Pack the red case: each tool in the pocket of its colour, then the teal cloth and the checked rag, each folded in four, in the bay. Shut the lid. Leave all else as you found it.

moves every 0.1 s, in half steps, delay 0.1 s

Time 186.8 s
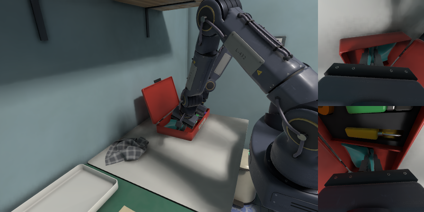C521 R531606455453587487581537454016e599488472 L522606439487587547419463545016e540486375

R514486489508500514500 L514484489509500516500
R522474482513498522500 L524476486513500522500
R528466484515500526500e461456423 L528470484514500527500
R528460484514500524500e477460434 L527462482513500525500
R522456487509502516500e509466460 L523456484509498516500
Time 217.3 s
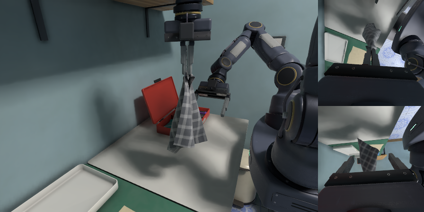C521 R538566396459558429587500450097e615502486 L518520365500600500598500480003e594460349

R427536494477486511463 L499466498
R420540494475486513500 L502468496
R424538494478486513500 L502470496
R439532494481488511500 L502470496
R456522496486492508500 L502474496
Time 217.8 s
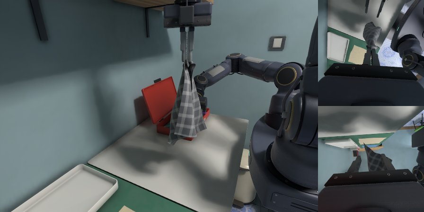C521 R520575395465538415592500462060e602539491 L518512365500600500598500480003e594459348

R476510498491496505500 L501482497
hold
hold
hold
hold
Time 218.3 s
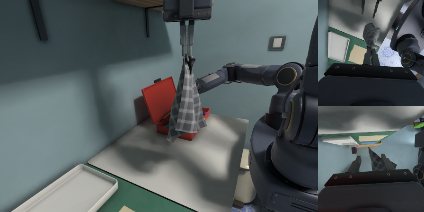C521 R517577394465534413593500463060e600545491 L518510365500600500598500480003e594459348

hold
hold
hold
hold
hold
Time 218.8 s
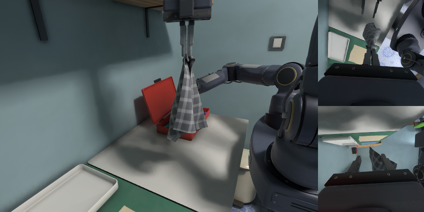C521 R517577394465534413593500463060e600545491 L518510365500600500598500480003e594459348

hold
hold
hold
R496500486500496500525e488508495
R492500475500492500500e472510488
R488500468500490500500e466510485
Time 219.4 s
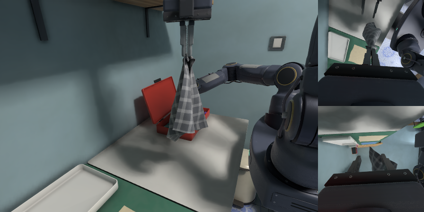C521 R516577393467534412594500465060e597546489 L518510365500600500598500480003e594459348

R488498468500492500500e465506484
R490500467500492500500e468506484
R491504466500494500500e467506483
R488508460e465508481
R485514455
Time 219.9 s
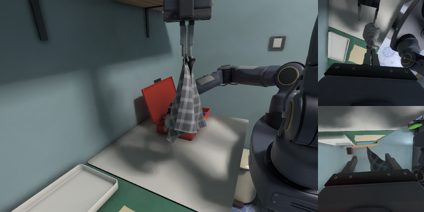C521 R513578385473534410596500471085e589548485 L518510365500600500598500480003e594459348

R488516452
R488516452
R488514456
R489514462
R493508476
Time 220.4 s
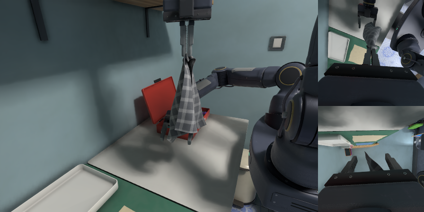C521 R509582373473534410596500471085e580550479 L518510365500600500598500480003e594459348

hold
hold
R503498501500500500460
R502498499500498500460
R502498499500498500460
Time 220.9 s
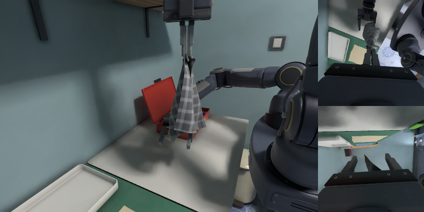C521 R509583371473534410596500471085e579550479 L518510365500600500598500480003e594459348

hold
R502500499
R502500499501502502460
R502500499501502502460
R502498499500500500460
